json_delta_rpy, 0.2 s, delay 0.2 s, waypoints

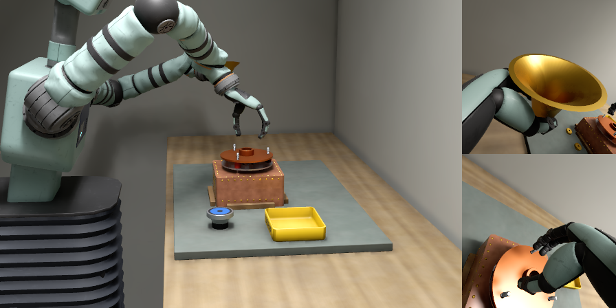R 530 -93 1014, 1 0 -100, 89 -45 1, 46, tips 12 10 104, 20 69 106, 5 69 105. L 498 303 1079, 0 -95 -31, -100 0 0, 28, tips 13 -19 104, 20 -58 106, 6 -59 105. Base. Camera 349 -1661 1363, 8 97 -25, 100 -9 -1

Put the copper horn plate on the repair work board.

{"right": {"position": {"x": -12.1, "y": -28.1, "z": -9.2}, "rotation": {"roll": -0.2, "pitch": 0.4, "yaw": -1.5}, "grip": 0.58, "thumb": {"thumb_x": 0.1, "thumb_y": -0.5, "thumb_z": -0.1}, "index": {"index_x": 0.0, "index_y": 0.2, "index_z": 0.0}, "middle": {"middle_x": 0.0, "middle_y": 0.1, "middle_z": 0.0}}, "left": {"position": {"x": 0.7, "y": 0.9, "z": -0.3}, "rotation": {"roll": 0.1, "pitch": 0.1, "yaw": 0.0}, "grip": 0.16, "thumb": {"thumb_x": 1.0, "thumb_y": -12.9, "thumb_z": -2.9}, "index": {"index_x": -0.2, "index_y": 7.2, "index_z": -1.3}, "middle": {"middle_x": 0.4, "middle_y": 5.8, "middle_z": -1.1}}, "base": {"forward": -0.2, "left": 0.1, "turn_left": 0.0}}
